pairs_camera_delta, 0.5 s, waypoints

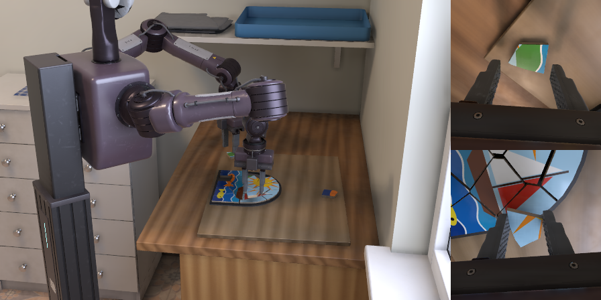R 85 113 1813, 0 92 39, 98 9 -19, 38. L 18 -12 2139, 0 92 40, 52 34 -78, 56. Base. Camera 883, 0 -92 -39

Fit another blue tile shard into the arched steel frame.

R: position x=+16 y=-28 z=+60 rotation rx=-0.2 ry=+48.1 rz=+20.2 grip=-12 | L: position x=+0 y=+0 z=+0 rotation rx=-0.1 ry=+0.0 rz=+0.0 | base forward=+0 left=+0 turn_left=+0.0
